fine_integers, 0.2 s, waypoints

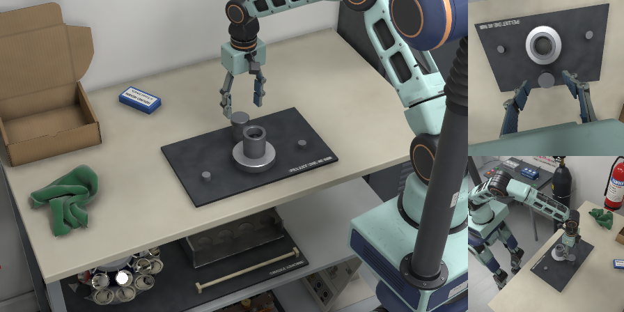R 618 75 135, 0 1 -100, 1 100 1, 80. Base. Camera -678 949 1353, 62 -41 -67, -55 -84 0
61780,7533,13476,-116,-31408,-149,7983,0,0,0

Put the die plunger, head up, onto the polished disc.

63387,7241,11988,-122,-31494,-123,7986,2,1,0
